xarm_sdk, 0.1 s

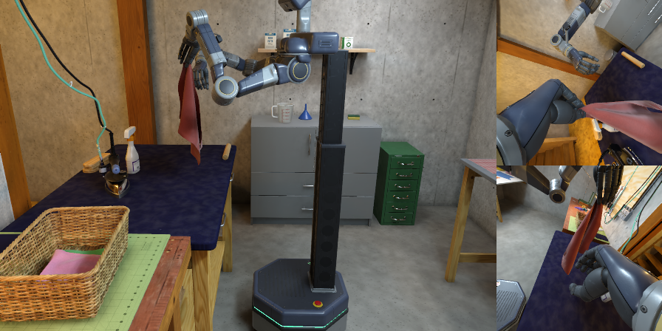R 494 -157 1270, -23 25 -94, 26 95 19, 34, tips 15 22 124, 21 71 125, 4 71 125, -12 71 121, -28 73 109. L 533 78 1393, 43 -13 -90, 2 99 -13, 0, tips 13 -40 126, 20 -51 126, 4 -49 126, -13 -47 122, -27 -48 109. Base. Camera 214 1794 1511, 3 -95 -32, -100 -3 0
right.set_servo_cartesian([493.9, -157.1, 1269.9, 168.5, -16.1, 168.0])
right.set_gripper_position(297)
right.move_thumb(14.9, 22.5, 124.1)
right.move_index(21.2, 71.0, 124.9)
right.move_middle(3.8, 71.1, 125.4)
right.move_ring(-12.5, 71.3, 121.5)
right.move_little(-27.8, 73.1, 108.9)
left.set_servo_cartesian([532.7, 77.9, 1392.9, -171.9, 25.2, -178.0])
left.set_gripper_position(0)
left.move_thumb(13.3, -40.1, 125.7)
left.move_index(20.0, -51.2, 125.8)
left.move_middle(3.9, -48.5, 126.0)
left.move_ring(-12.9, -47.2, 121.9)
left.move_little(-27.5, -48.5, 109.5)
base.move(0.0, 0.0, 0.0)

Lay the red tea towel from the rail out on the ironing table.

right.set_servo_cartesian([494.8, -161.8, 1270.6, 168.8, -20.3, 163.4])
right.set_gripper_position(306)
right.move_thumb(15.0, 21.9, 124.1)
right.move_index(21.2, 71.5, 124.9)
right.move_middle(3.8, 71.5, 125.3)
right.move_ring(-12.5, 71.7, 121.4)
right.move_little(-27.8, 72.9, 108.9)
left.set_servo_cartesian([532.9, 78.2, 1392.7, -171.9, 25.2, -178.0])
left.move_thumb(16.4, -60.4, 118.9)
left.move_index(19.5, -38.9, 121.1)
left.move_middle(4.6, -43.6, 123.3)
left.move_ring(-12.9, -48.0, 121.8)
left.move_little(-27.5, -48.4, 109.5)
